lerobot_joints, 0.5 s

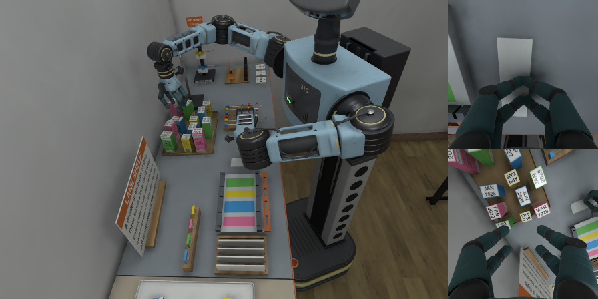R joints 108 65 -101 98 -82 94 80, 480 -335 1056, 0 0 -100, -68 73 0, 41, tips 19 -29 131, 19 29 131, -19 29 131, -19 -29 131. L joints 78 -20 -114 86 -101 70 -2, 245 -157 818, 0 1 -100, -37 -93 -1, 0, tips 18 5 130, 19 -5 130, -19 -4 130, -19 6 130. Torso joints 725. Base. Camera 493 599 1656, -14 -70 -70, -95 30 -12
{"right_j1.pos": 107.9, "right_j2.pos": 64.8, "right_j3.pos": -100.9, "right_j4.pos": 97.9, "right_j5.pos": -82.0, "right_j6.pos": 94.2, "right_j7.pos": 79.9, "right_grip.pos": 37, "right_thumb_x.pos": 18.6, "right_thumb_y.pos": -29.0, "right_thumb_z.pos": 131.4, "right_index_x.pos": 18.6, "right_index_y.pos": 28.6, "right_index_z.pos": 130.9, "right_middle_x.pos": -18.6, "right_middle_y.pos": 28.7, "right_middle_z.pos": 130.9, "right_ring_x.pos": -18.6, "right_ring_y.pos": -28.6, "right_ring_z.pos": 130.9, "left_j1.pos": 77.6, "left_j2.pos": -19.5, "left_j3.pos": -113.8, "left_j4.pos": 85.7, "left_j5.pos": -101.0, "left_j6.pos": 70.3, "left_j7.pos": -1.8, "left_grip.pos": 0, "left_thumb_x.pos": 18.5, "left_thumb_y.pos": 4.5, "left_thumb_z.pos": 129.5, "left_index_x.pos": 18.6, "left_index_y.pos": -4.8, "left_index_z.pos": 130.0, "left_middle_x.pos": -18.6, "left_middle_y.pos": -3.9, "left_middle_z.pos": 129.8, "left_ring_x.pos": -18.6, "left_ring_y.pos": 5.5, "left_ring_z.pos": 129.8, "t1.pos": 724.8, "forward.pos": 0.0, "left.pos": 0.0, "turn_left.pos": 0.0}

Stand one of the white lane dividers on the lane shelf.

{"right_j1.pos": 107.9, "right_j2.pos": 64.8, "right_j3.pos": -100.9, "right_j4.pos": 97.9, "right_j5.pos": -82.0, "right_j6.pos": 94.2, "right_j7.pos": 79.8, "right_grip.pos": 38, "right_thumb_x.pos": 18.6, "right_thumb_y.pos": -29.3, "right_thumb_z.pos": 131.4, "right_index_x.pos": 18.6, "right_index_y.pos": 29.2, "right_index_z.pos": 131.5, "right_middle_x.pos": -18.6, "right_middle_y.pos": 29.2, "right_middle_z.pos": 131.5, "right_ring_x.pos": -18.6, "right_ring_y.pos": -29.2, "right_ring_z.pos": 131.6, "left_j1.pos": 77.0, "left_j2.pos": -20.8, "left_j3.pos": -113.9, "left_j4.pos": 85.0, "left_j5.pos": -101.1, "left_j6.pos": 70.4, "left_j7.pos": -1.2, "left_grip.pos": 0, "left_thumb_x.pos": 18.5, "left_thumb_y.pos": 0.6, "left_thumb_z.pos": 126.6, "left_index_x.pos": 18.6, "left_index_y.pos": 4.1, "left_index_z.pos": 125.0, "left_middle_x.pos": -18.6, "left_middle_y.pos": 5.0, "left_middle_z.pos": 124.9, "left_ring_x.pos": -18.6, "left_ring_y.pos": -3.4, "left_ring_z.pos": 124.8, "t1.pos": 724.7, "forward.pos": 0.2, "left.pos": 0.1, "turn_left.pos": 0.0}
